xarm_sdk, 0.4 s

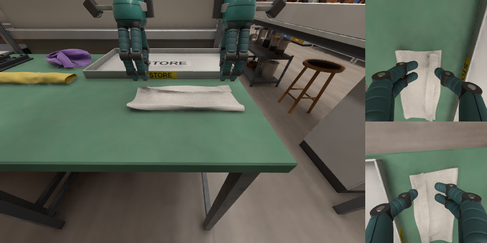R 507 -106 57, -12 -1 -99, -99 2 12, 30, tips 0 -24 145, 12 23 147, -12 23 147. L 506 97 59, -13 -1 -99, 99 -2 -13, 30, tips 0 24 145, 12 -23 147, -12 -23 147. Base. Head 0 43. Camera 191 0 184, 73 0 -68, 0 -100 0
right.set_servo_cartesian([507.4, -105.9, 57.2, 173.0, -0.5, -91.3])
right.set_gripper_position(202)
right.move_thumb(0.0, -23.8, 145.3)
right.move_index(11.5, 23.4, 146.5)
right.move_middle(-11.5, 23.2, 146.5)
left.set_servo_cartesian([505.7, 97.1, 58.7, -172.5, 0.6, 88.9])
left.set_gripper_position(201)
left.move_thumb(0.0, 24.0, 145.4)
left.move_index(11.5, -22.8, 146.9)
left.move_middle(-11.5, -22.8, 146.7)
base.move(0.0, 0.0, 0.0)
head.move(-0.1, 42.9)

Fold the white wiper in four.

right.set_servo_cartesian([503.2, -105.0, 67.3, 179.9, -0.3, -91.3])
right.set_gripper_position(206)
right.move_thumb(0.0, -24.1, 145.3)
right.move_index(11.5, 23.8, 147.0)
right.move_middle(-11.5, 24.1, 146.2)
left.set_servo_cartesian([501.6, 97.6, 69.5, -179.1, 0.1, 88.7])
left.set_gripper_position(202)
left.move_thumb(0.0, 24.2, 145.4)
left.move_index(11.5, -22.9, 146.8)
left.move_middle(-11.5, -22.9, 146.7)
base.move(0.0, 0.1, 0.0)
